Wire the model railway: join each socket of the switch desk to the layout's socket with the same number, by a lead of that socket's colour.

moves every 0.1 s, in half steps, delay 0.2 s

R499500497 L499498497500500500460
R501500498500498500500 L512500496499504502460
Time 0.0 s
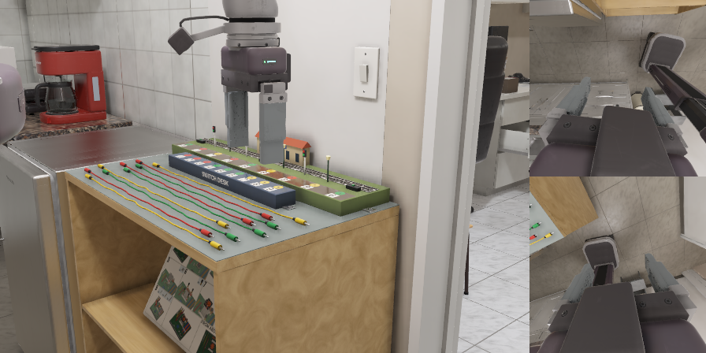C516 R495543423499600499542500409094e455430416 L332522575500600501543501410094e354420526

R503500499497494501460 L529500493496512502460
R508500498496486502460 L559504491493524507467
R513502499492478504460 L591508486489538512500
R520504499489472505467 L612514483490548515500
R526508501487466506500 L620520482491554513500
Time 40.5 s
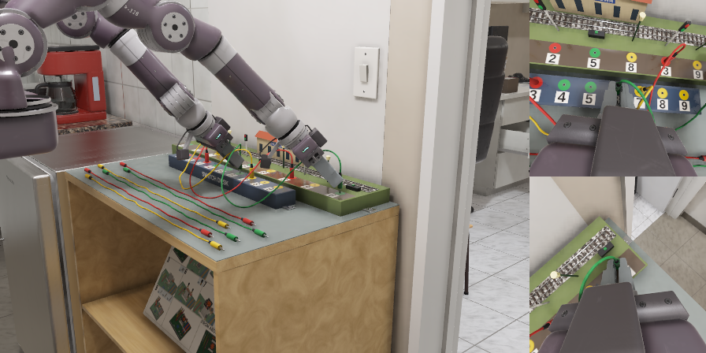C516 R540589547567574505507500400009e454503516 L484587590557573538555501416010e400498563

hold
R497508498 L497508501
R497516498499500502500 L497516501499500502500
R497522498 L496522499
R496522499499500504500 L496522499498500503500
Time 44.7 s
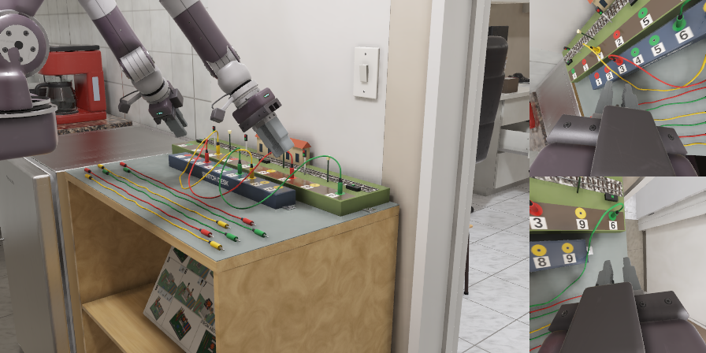C516 R508569538555581480565443450021e439472519 L443568608526576559495562422021e388468565

R449508483444452523500 L409512564514514572500
R452512482445454526500 L412518564506512574500
R456518483446454527500 L419524561499512574500
R461524486448456528500 L425530558494512570500
R464530486447458529500 L435536555486514568500
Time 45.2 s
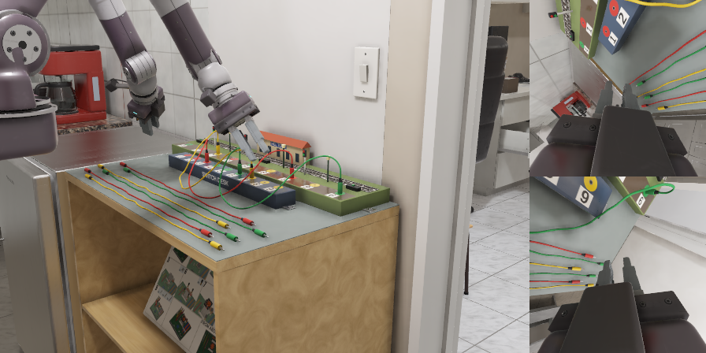C516 R495571534550578463586450510021e437471525 L420572625487574565446550432021e395469575

R468534486450462529500 L445540547483514561500
R474540488454466529500 L453542541483512551500
R479546488458470527500e514550540 L462542535485512541500e511536524
R484554484467478521500 L470546528489510527500e514552533
R489558483478486514500 L473550523494504516500
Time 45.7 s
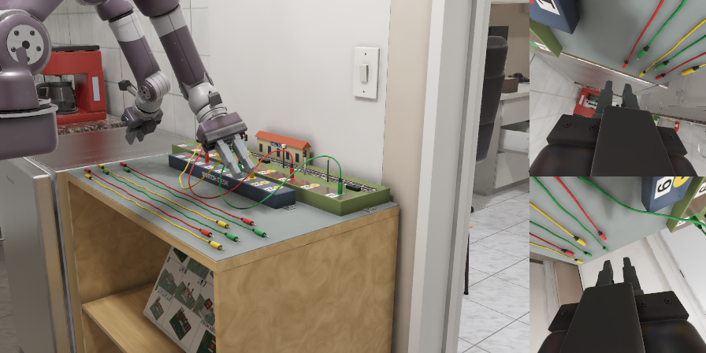C516 R488581531545571446583489554021e438481534 L407582637458569559423507437021e401483587

R494550487 L480544516498502506500
R497534491499498502500 L487528508
R497518493 L492514502
R499506494500500500500
hold
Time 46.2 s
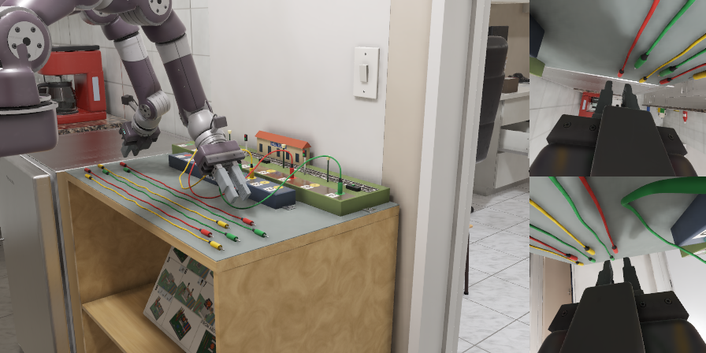C516 R487592528544568442580500560021e440492537 L403592641454567558421500438021e402492591

L500498500
hold
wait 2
L499498497
R498498499
L499498497
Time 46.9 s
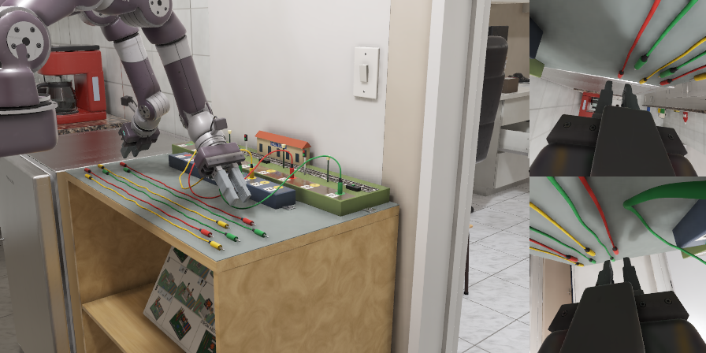C516 R487592528544568441580500560021e441492537 L403592641454567558421500438021e402492591

hold
hold
R504508491 L494506506
R512518482498498499500 L487514513
R518526476 L479524520500502500500
R518530476499498497500 L477530523
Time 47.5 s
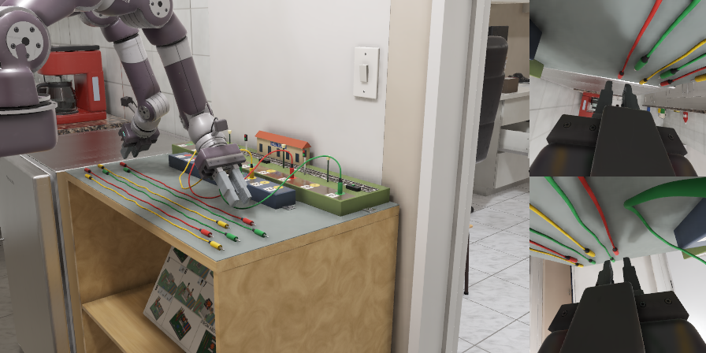C516 R488594526544568441580501560021e442494537 L402594643454567558421500438021e402493593

R515526481 L482528519
R508518491 L489522509
R502512497 L495514504
R499508497 L497508501
R500504500 L498504499
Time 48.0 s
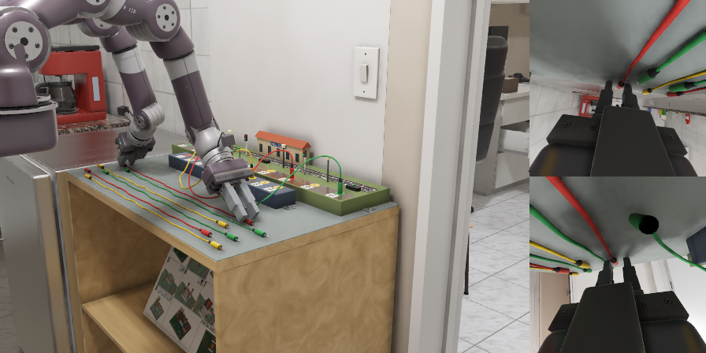C516 R492601523545567441579500561021e445499535 L398600647455567559421500439020e400499596

hold
hold
R500504500500500500478 L498504499499500502479
hold
L498504499
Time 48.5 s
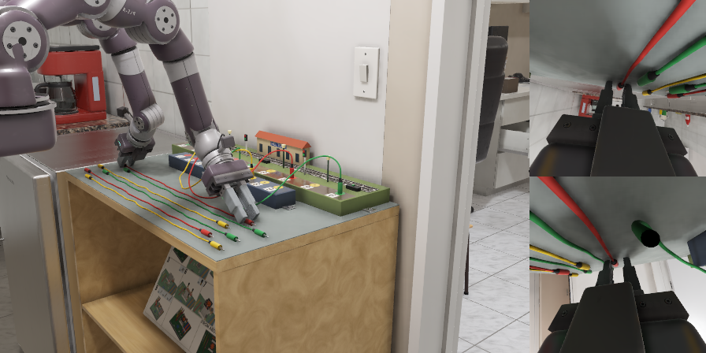C516 R491601523545567441579500561021e445500536 L398600647455567559421500439020e401499596

hold
R500500500 L497502498498500499500
R499486504503500499500 L497488498
R494466513504502498500 L498468496501498496500
R487436527513506492500 L501438498506490487500
R481414543523512487500 L502418497511484476500
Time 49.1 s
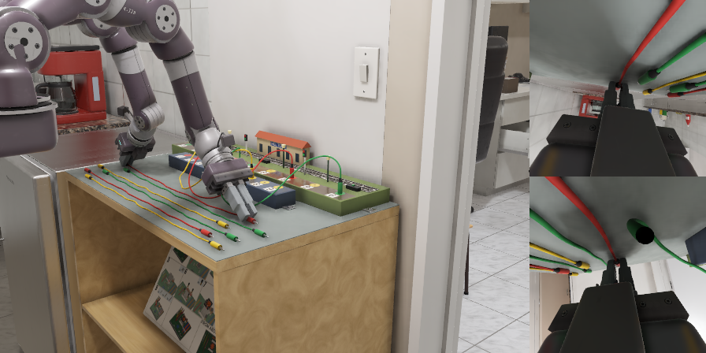C516 R491598524545567441580499561010e444497536 L399598647456567559421501439009e400496596

R478406562539518481500 L505416496514476464500
R478408579552524477500 L509424497517470456500
R480418595559526477500e460420495 L514432497518466452500e482462491
R481430608560524478500 L518440498517466449500e466442482
R482440620563524482500 L524444497517466446500e464446481
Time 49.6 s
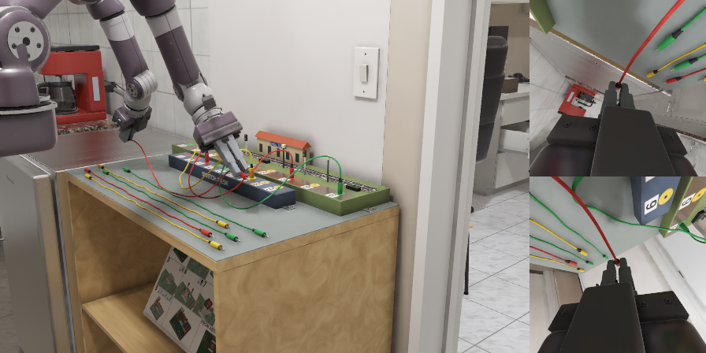C516 R487576542551576460585465540010e434475534 L401578646466573560442533426009e393476592

R481448626565524486500 L524448497515464445500e469452482
R482458632566524491500 L528450497513462444500
R484468636565524495500 L533452498511462440500
R485482639567526501500 L537460498509462439500
R486490640567528504500 L538466497507462440500
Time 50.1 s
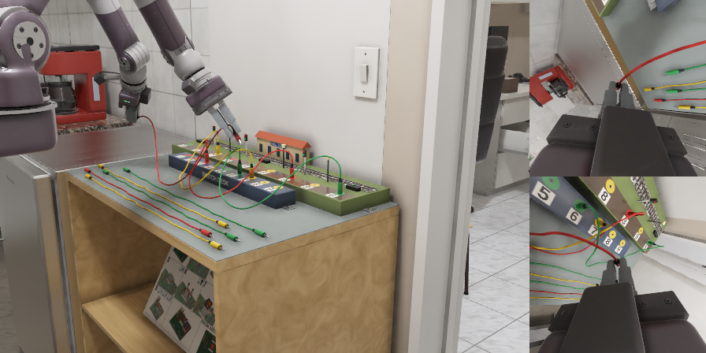C516 R483564575555583494583444494010e426468535 L408565646485578561494561421009e384464587

R485502634567530508500 L540472498504462440500
R486512625567532511500 L540474498499462440500
R487526617565532514500 L540480498498462438500
R490536606564532516500 L538484497497460440500
R491546590557528516500 L538490497494460441500
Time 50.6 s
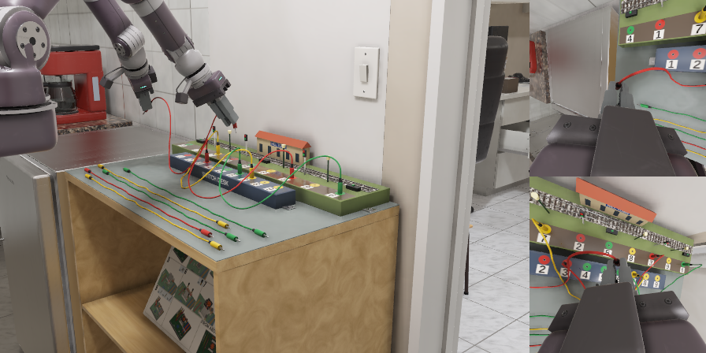C516 R480566609552581526576469444010e425480543 L419558646507579561553549431009e377461583

R491552571546524514500 L535492497491462441500
R494558549529514510500 L533498498491466446500
R495558533517506507500 L528504497491470453500
R498550518508502503500 L522508496493478467500
R498534506 L515508496496488481500
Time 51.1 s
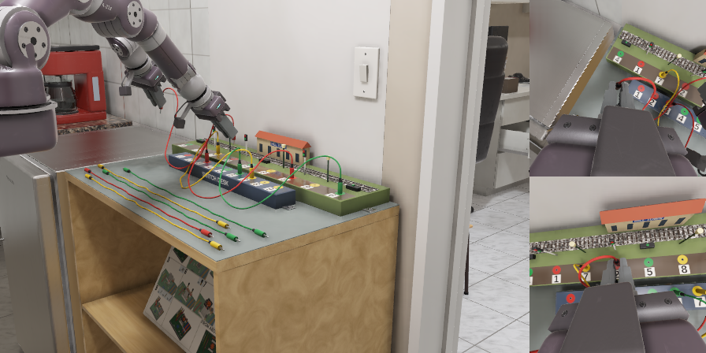C516 R478580627550575543566499425010e425501548 L428557646525575561588509453009e372466580

R500516500
hold
R499500497 L498498496500500500500
hold
hold
